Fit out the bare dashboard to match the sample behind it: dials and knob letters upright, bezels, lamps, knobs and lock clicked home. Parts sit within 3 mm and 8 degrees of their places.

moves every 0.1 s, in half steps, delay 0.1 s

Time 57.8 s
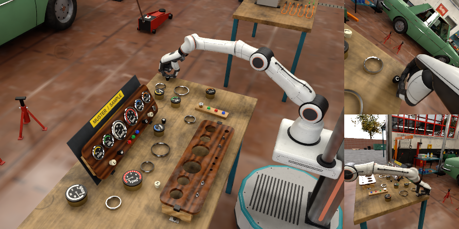C539 R504774686500600500408500538000t525557654i528573656m509562601r486557590l470556581e623701620

Rm500500496r500500496
Rt500505498i500495497m500500496r500501496l500501497
Rt500501500i500499500m500500496r500501496l500501497
Rt500500499m500501496l500501497
Rt500500499i500500499m500501499r499502499l500500499
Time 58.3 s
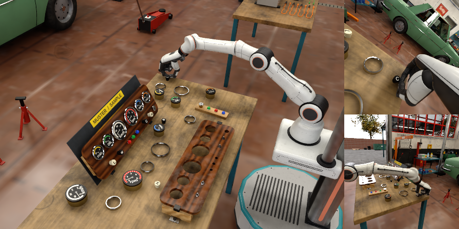C539 R504774686500600500408500538000t524557654i527574657m509562594r486557584l470558576e623701620

Rm500500502r499502501l500500501
Rt500501500l501500502
Rt500495501i499506501m500500503r500499503l501499502
Rt499485501i498517501m500500503r500497505l500499502
Rt499479501i497520500m500497507r500498506l501497505
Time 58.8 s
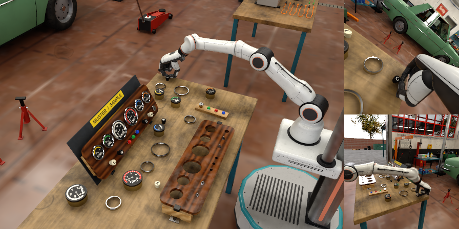C539 R504774686500600500408500538000t524554654i526577657m509562596r486558586l470557577e623701620

Rt499482501i497520500m500497506r500498505
Rm499500507r500500503l501498504
Rt500497500i499505500r500500503l500500502
Rr500501502l500500502
Rm500501501l500501502
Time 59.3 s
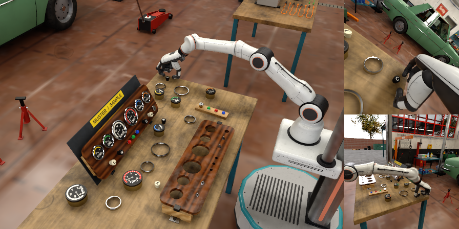C539 R504774686500600500408500538026t523533655i523600657m508561605r486556593l470554583e623701620

hold
Ri500499500
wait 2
R499498488t501505500i501495500
R495498477t501507498i501494498m500500499r500500499l501500499
R492496473t500503500i500498500m501500500r500501500l501500500
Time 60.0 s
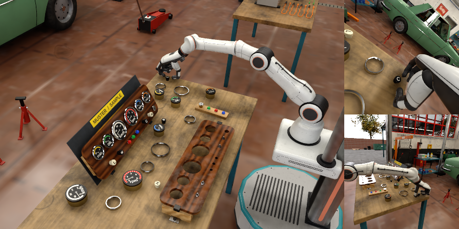C539 R504774683500600500407500538020t524537655i524596656m509562605r486557594l470555584e623700619

R493496477t500502499i500497499m500500499
R497498486t500507498i501491497m500500497r500501497l500501497
Rt500499500i500499500m500500501r500499500l500500501
R502498500t501504499i501495499m500500499r500500498l500500499
Rt500496502i499505502m500500503r500500502l500500502
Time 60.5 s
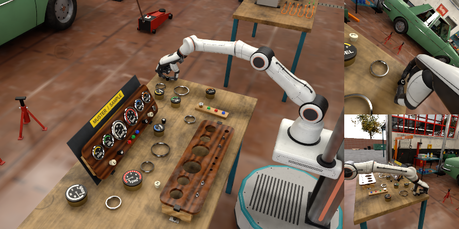C539 R503774680500600500408500538015t524541653i525591655m509562604r486557593l470555584e622699617

Rt500498501
Rr500500502
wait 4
Rt501507500i501495500
hold
Rt500506500i500495500
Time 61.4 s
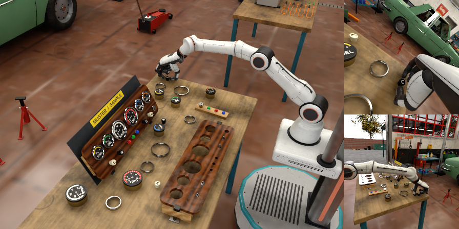C539 R502774680500600500408500538014t524542654i525592657m509561606r486557594l470556585e622699617

Rt500502500i500495500
Ri500495500
Rt500497500i500499500
Rt500499499i500498499m500500499r500500499l501500499
Rt501503498i501496498m500500496r500500496l501500496
